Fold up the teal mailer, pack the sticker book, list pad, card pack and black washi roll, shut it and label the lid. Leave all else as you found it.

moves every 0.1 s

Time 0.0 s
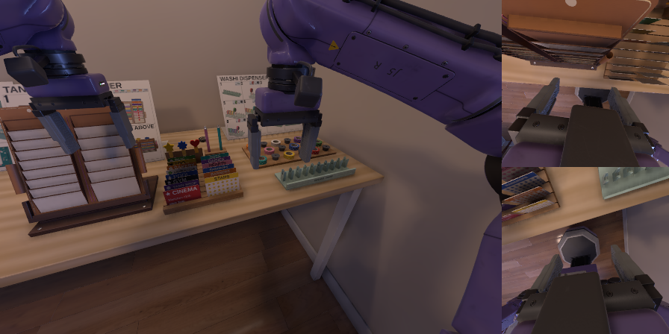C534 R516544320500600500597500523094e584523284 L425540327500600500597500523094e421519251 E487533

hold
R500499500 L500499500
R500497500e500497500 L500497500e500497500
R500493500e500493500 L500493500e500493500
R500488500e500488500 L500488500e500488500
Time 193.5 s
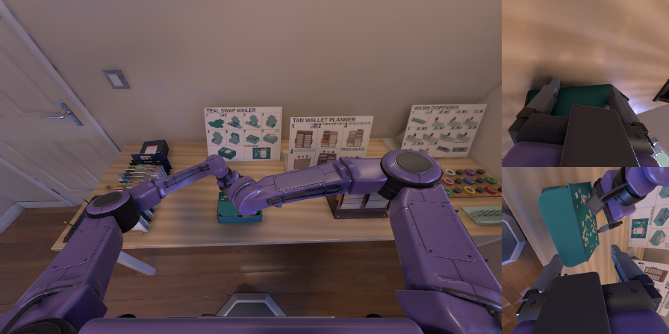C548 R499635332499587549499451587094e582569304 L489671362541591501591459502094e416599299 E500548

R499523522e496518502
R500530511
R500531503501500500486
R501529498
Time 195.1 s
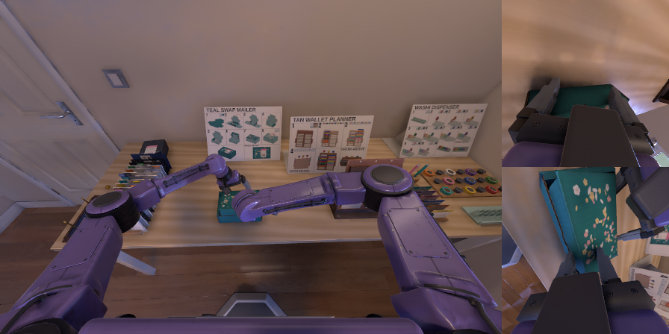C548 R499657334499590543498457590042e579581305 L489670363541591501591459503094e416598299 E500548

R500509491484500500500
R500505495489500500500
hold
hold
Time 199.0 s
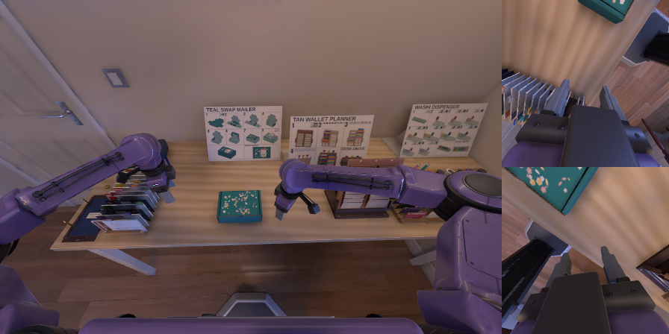C548 R533645324500600500562500578058e608571291 L428630334501600500526500403060e376578268 E500548

L497499498500502501500
hold
hold
hold
B503500500
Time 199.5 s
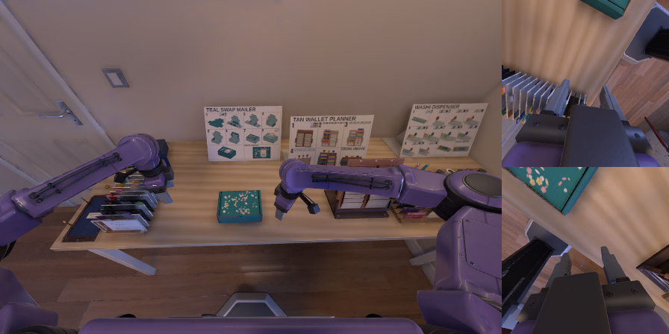C548 R533645324500600500562500578058e608571291 L427630333500600500524500403060e375578268 E500548

B513500500
B528500500
B542500500
B553500500
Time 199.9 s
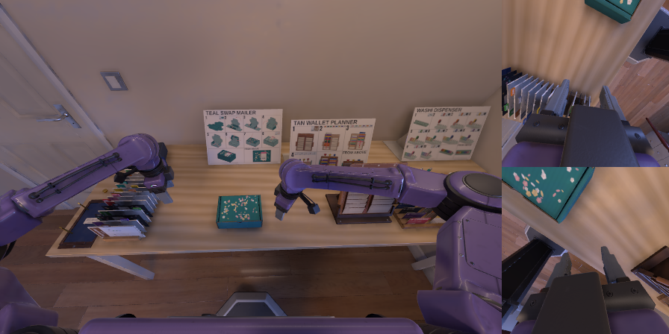C548 R533645325500600501562499578058e608571293 L427630334500600501524501403060e375578269 E500548

B561500500
B565500499
B564500499
B559500500
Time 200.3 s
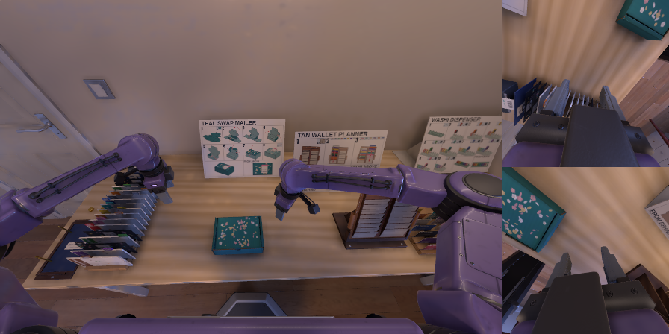C548 R533645324500600500562500578058e608571291 L427630333500600500524500403060e375578267 E500548

B550500500
B539500500
B525500500
hold
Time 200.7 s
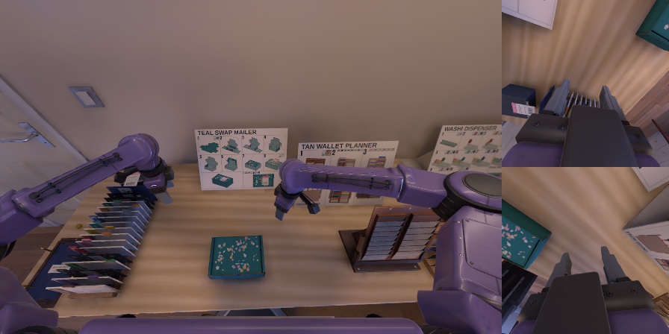C549 R533646323500600500562500578058e608571290 L427631333500600500524500403060e375577266 E500548

hold
hold
hold
hold
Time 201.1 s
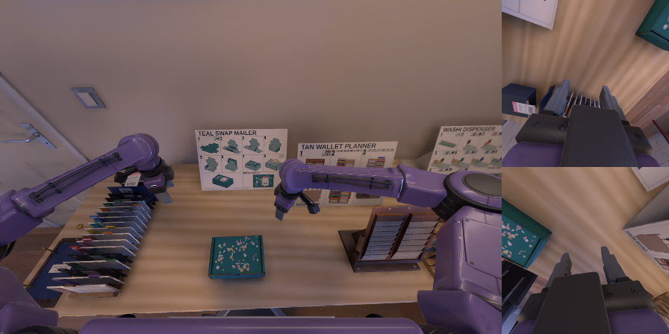C548 R533645324500600501562499578058e608571292 L427630334500600500524500403060e375578269 E500548

L499501503
L492502505
L483502509501501500500
L470504516502501500500
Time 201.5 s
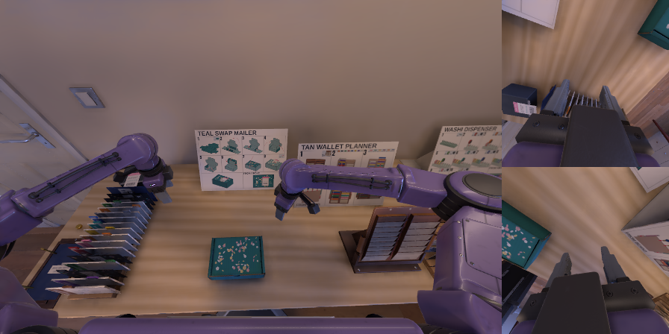C548 R533645324500600500562500578058e608571291 L426630334500600500524500403060e375578267 E500548

L458507524503501501500
L445510532504502501500
L435511538504502501500
L429512541504503501500e502507503
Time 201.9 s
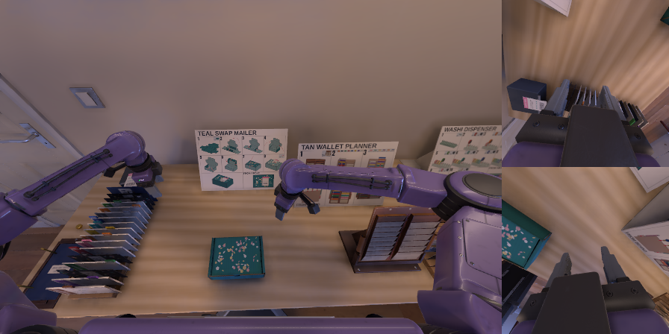C548 R533645324500600500562500578058e608571291 L412633343500600503522503403060e374578266 E500548

L426512543505503501500e504508507
L424513544505503502500e507509512
L424513544505502502500e510507516
L426512543505502502500e514507522
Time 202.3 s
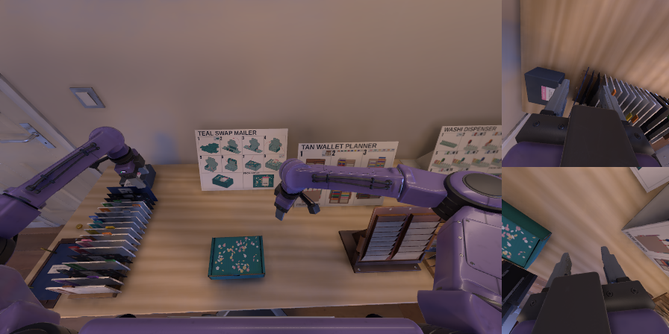C548 R533645324500600501562500578058e608571291 L389636356499600507519507402060e376580269 E500548

L429512540505502502500e518508528
L438512535505502501500
L449514529504502501500
L464518521
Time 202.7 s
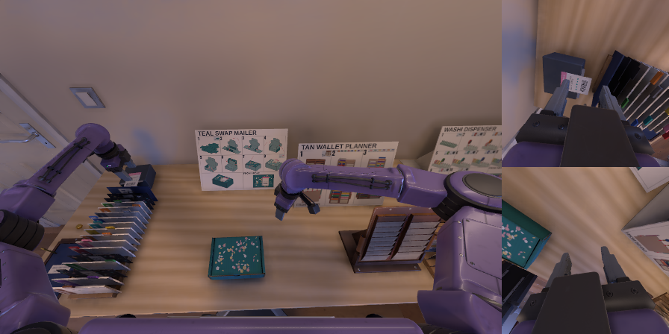C548 R533645324500600501562499578058e608571291 L370640367499599511517511402060e382583278 E500548

L478522513
L489524507
L495522503501500501500
L499519501501500501500
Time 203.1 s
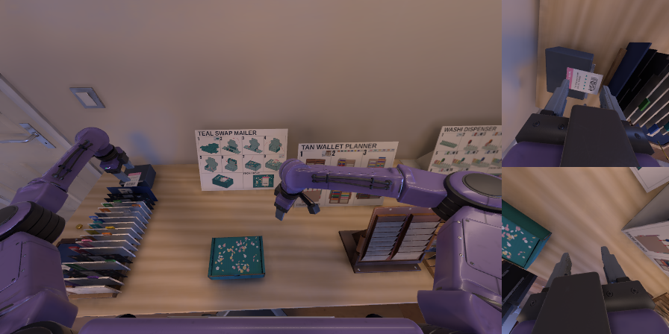C548 R533645324500600501562500578058e608571291 L364647371498599513516513402060e387585283 E500548

L499514500
L500509500
L500505500
hold
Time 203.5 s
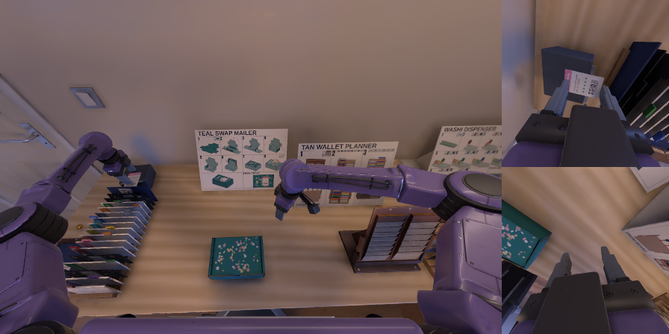C548 R533645324500600500562500578058e608571291 L364651371498599513516513402060e387586283 E500548

hold
hold
L500504498
L501509495501501500500
L501514494
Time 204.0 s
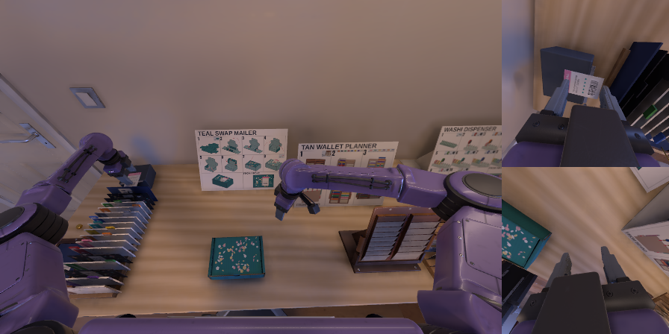C548 R533645324500600500562500578058e608571291 L364652370498599513516514402060e386586282 E500548

L501517494
L500517497
L500516499
L500514501
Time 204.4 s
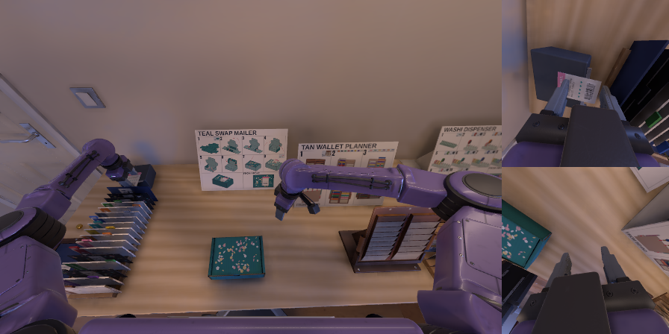C548 R533645324500600501562500578058e608571292 L364657369498599514516514402060e386588281 E500548

L501511501
hold
L500504500
hold
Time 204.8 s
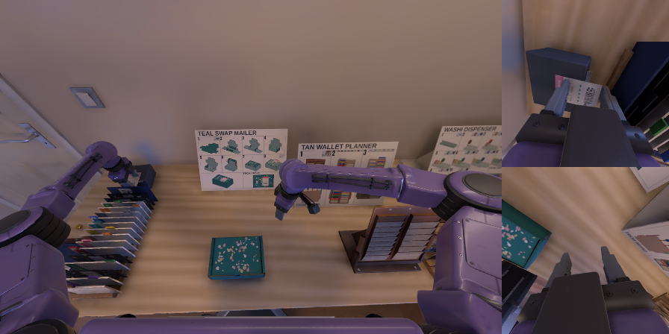C548 R533645324500600500562500578058e608571291 L364660369498599514516514402060e387589282 E500548

hold
L500500500
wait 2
L500499501501500500500
L499498503502500500500
L499497504504500501500
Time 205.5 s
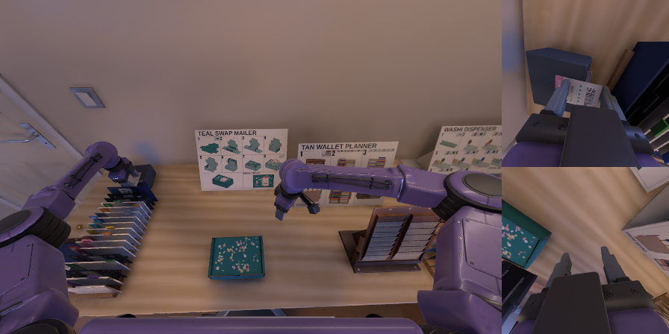C548 R533645324500600500562500578058e608571291 L364660370498599515516515402060e387589282 E500548

L499495504505500501500e494503492
L499493504507500501500e489500487
L499492505509500501500e487500484
L499491506510500501500
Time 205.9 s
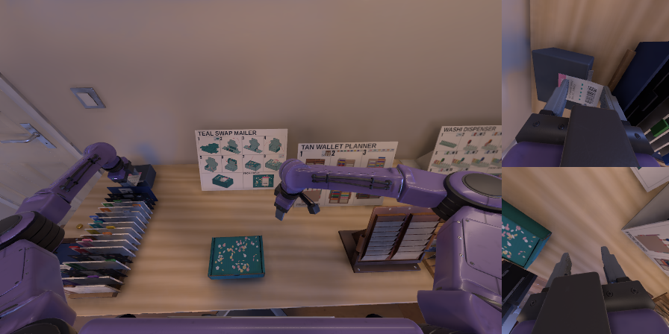C548 R533645324500600501562500578058e608571292 L364658371497598520516520403061e384589279 E500548

L498491507510500502500
L499493507510500502500
L499493506510500502500
L500495506
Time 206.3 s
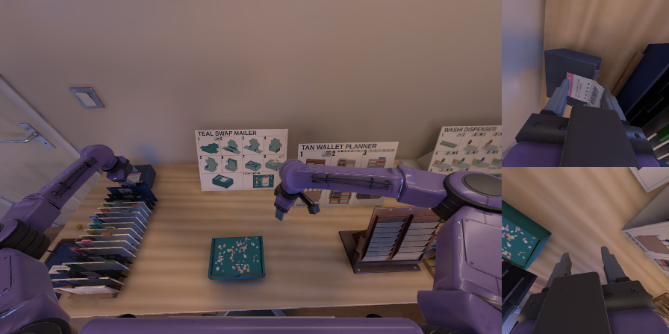C548 R533646324500600500562500578058e608571291 L364656372495595530515531406060e381588274 E500548

L499498505
L500500505502500500500
hold
hold
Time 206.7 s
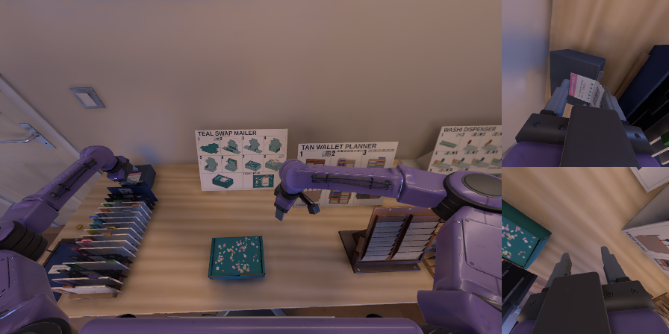C548 R533645324500600500562500578058e608571291 L363655374495594534515534407060e380588274 E500548

hold
hold
hold
L500502496500500500485
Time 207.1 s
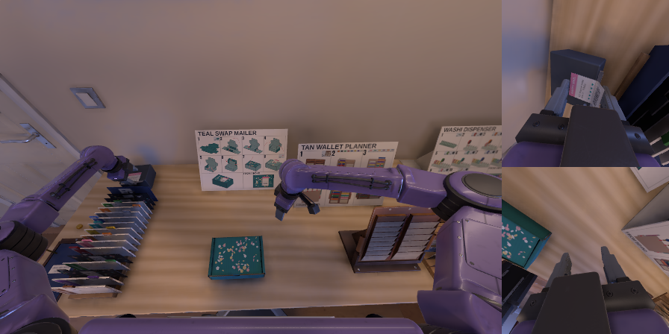C548 R533645324500600501562500578058e608571292 L363655374494594534515534407060e380588274 E500548

L501503492500500500470
L502505488
L503505487500500500486
L502506486
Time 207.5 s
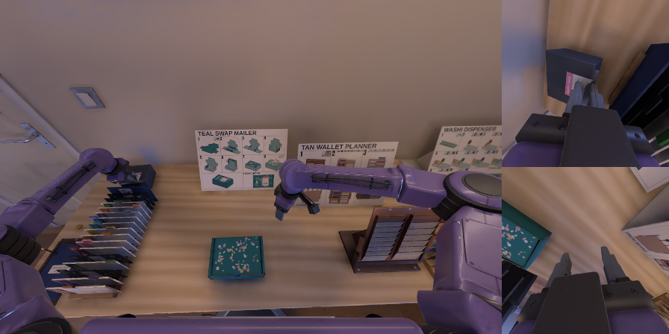C548 R533645324500600500562500578058e608571291 L364656371494594534515535407016e378588271 E500548

L502506487
hold
hold
L500501497
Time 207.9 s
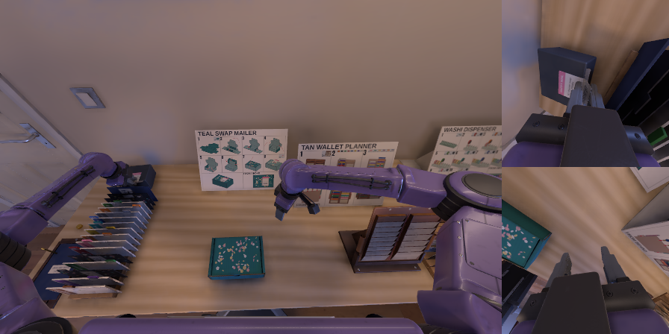C548 R533645324500600500562500578058e608571291 L364658368494594534515535407016e377588268 E500548

L501501499500500500484
hold
hold
hold
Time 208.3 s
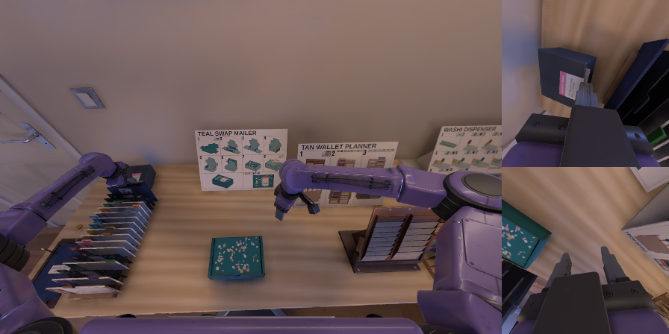C548 R533645324500600501562500578058e608571291 L364658368494594534515535408000e376588268 E500548

L500500499
L499495501
L499487502
L499478506
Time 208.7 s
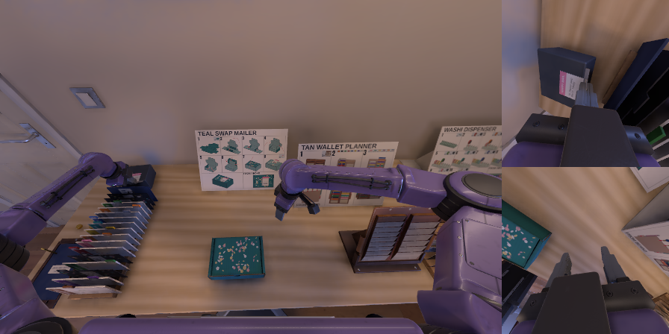C548 R533645324500600500562500578058e608571291 L364657368494594534515534407000e377587268 E500548

L498470510
L498472514
L498472516
L498468512e504495508
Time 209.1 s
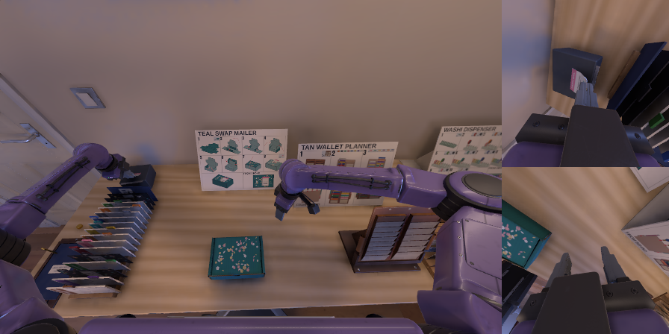C548 R533645324500600501562500578058e608571292 L364649371494594534515534407000e377585270 E500548

L499461506e500492502
L500460500e498493498
L500461498e497491497
L500461499
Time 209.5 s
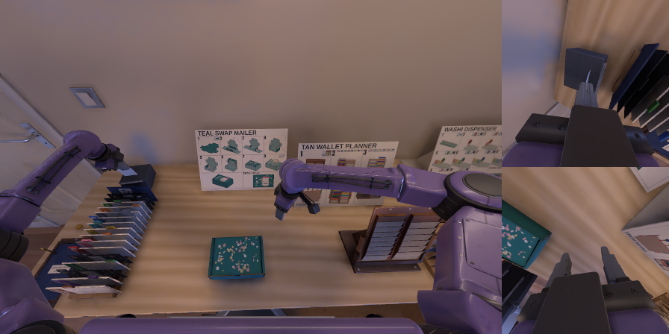C548 R533645324500600501562500578058e608571291 L363637373494594534515535407000e377583271 E500548

L500459500
L500459501
L500462500
L500468499
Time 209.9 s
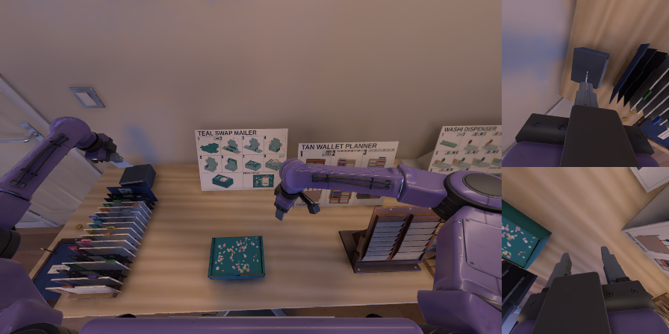C548 R533645324500600500562500578058e608571291 L364625373494594534515535407000e377579271 E500548

L500474499
L500483500
hold
hold
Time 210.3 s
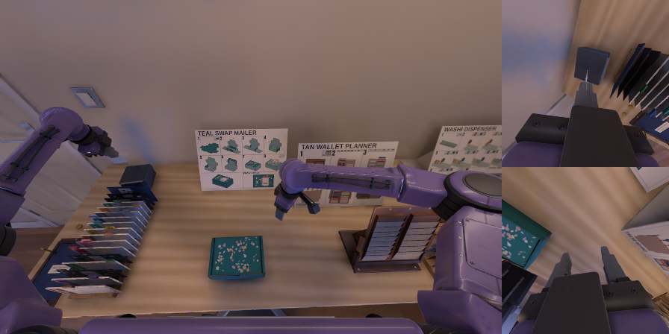C548 R533645324500600501562500578058e608571291 L363619373494594534515535407000e377577271 E500548

hold
hold
B499500500
B493500501
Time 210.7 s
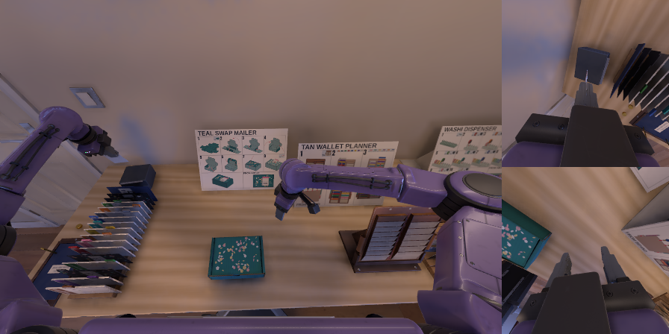C548 R533645324500600500562500578058e608571291 L364618373494594534515534407000e377577271 E500548

B480500503
B466500505
B453500507
B443500508
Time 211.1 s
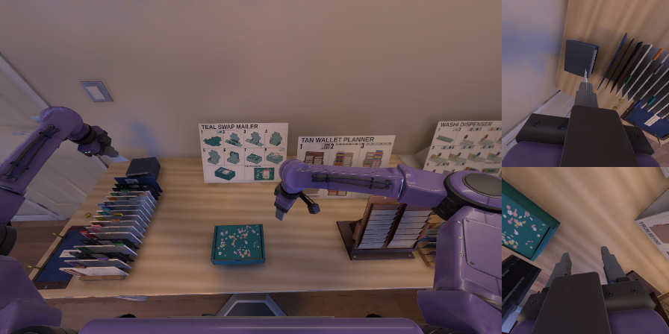C548 R533645323500600500562500578058e608571293 L364619372494594534515534407000e378577274 E500548

B436499509
B434499509
B436499509
B441500506
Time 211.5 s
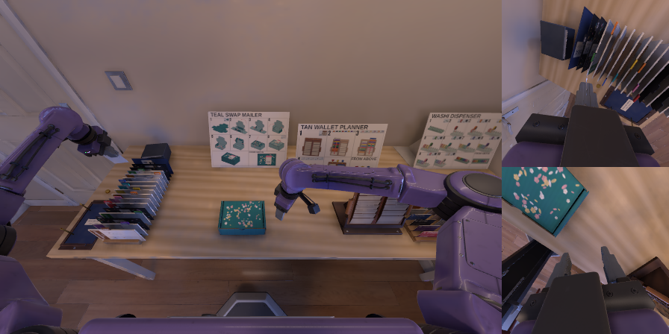C548 R533645324500600501562499578058e608571295 L364618373494594534515535407000e378577275 E500548

B449500506
B460500505
B474500505
B489500502
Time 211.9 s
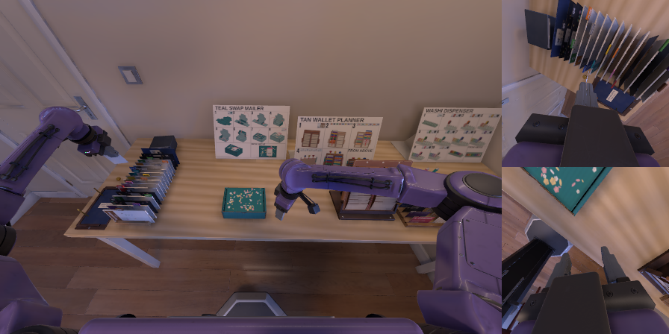C548 R533645324500600501562499578058e608571294 L364618373494594535515535408000e377577274 E500548

hold
hold
hold
hold
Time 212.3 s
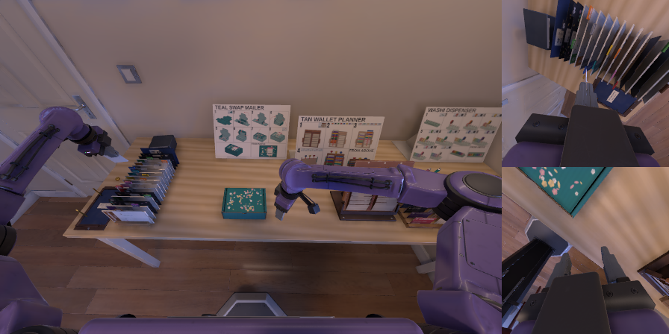C548 R533645323500600500562500578058e608571291 L364619372494594534515534407000e377577270 E500548

hold
hold
hold
L500501501
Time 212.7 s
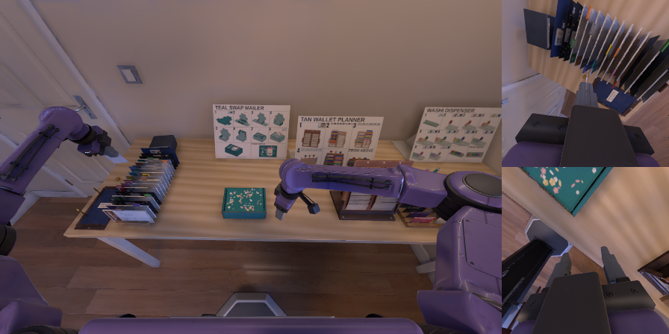C548 R533645324500600500562500578058e608571291 L364618373494594534515534407000e377577271 E500548

hold
hold
R496500508500507500460 L509501497501500500500
R492502518499516500500 L519503496503501500500
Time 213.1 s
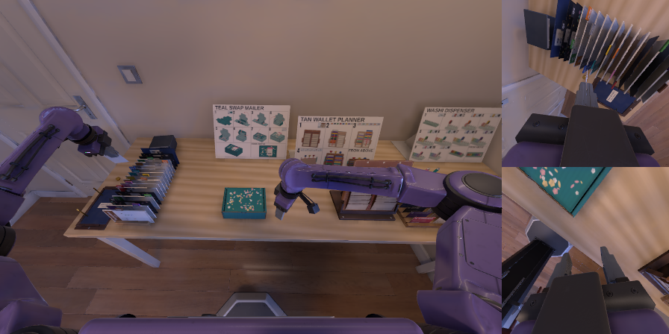C548 R532645325500600500564500577041e608571292 L364618373494594534515535408000e377577271 E500548

R486503532498528499500 L534505494505501500500
R481504543497537499500e465497522 L546507491507502500500
R477504550497543498500e458498524 L559509487509502501500
R476505553497546499500e455502523 L570511484510503501500
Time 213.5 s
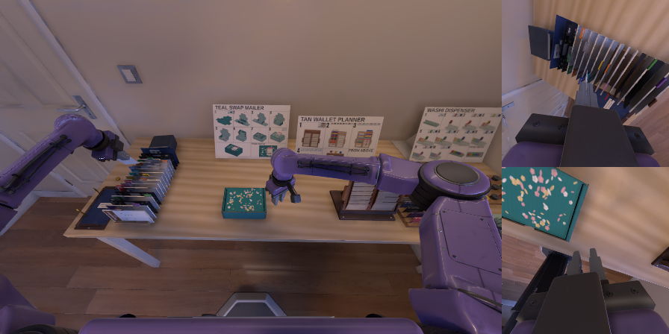C548 R527646337501600497588501548018e599570298 L378620370494591541513542410000e374577265 E500548

R477505550497544499500e454503521 L578512483511503500500
R480504545498539499500e458504517 L582512482511504500500
R484503537498532499500 L584512482512504500500
R487503529499526499500 L584512481512504500500
